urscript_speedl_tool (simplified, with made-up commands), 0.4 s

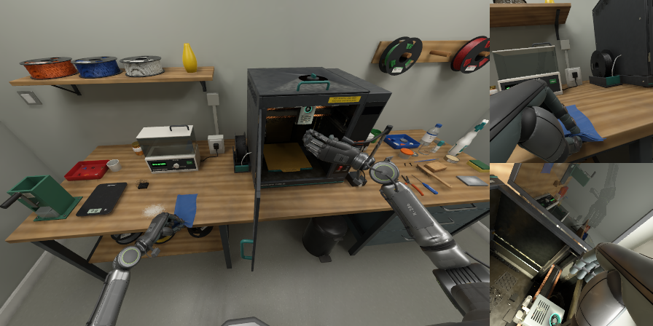R 307 379 595, -10 -7 99, -99 0 -10, 93, tips 18 0 148, 25 111 149, 5 111 149, -14 111 145, -33 112 128. L -305 742 427, 49 73 47, 10 49 -87, 0, tips 16 -39 147, 21 -56 148, 8 -53 74, -12 -51 67, -26 -50 61. Camera 769, 0 65 76, 100 0 0

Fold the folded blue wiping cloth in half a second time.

right: speedl(in_tool([0.000, 0.000, 0.000, 0.00, 0.00, 0.00]), a=5)
right: rq_move(48)
right: set_thumb([0.000, 0.000, 0.000])
right: set_index([0.000, 0.000, 0.000])
right: set_middle([0.000, 0.000, 0.000])
right: set_ring([0.000, 0.000, 0.000])
right: set_little([0.000, 0.000, 0.000])
left: speedl(in_tool([-0.005, -0.035, 0.007, -0.80, 0.00, -0.51]), a=5)
left: rq_move(255)
left: set_thumb([0.000, 0.000, 0.000])
left: set_index([0.000, 0.004, -0.001])
left: set_middle([0.000, 0.000, 0.000])
left: set_ring([0.000, 0.000, 0.000])
left: set_little([0.000, 0.000, 0.000])
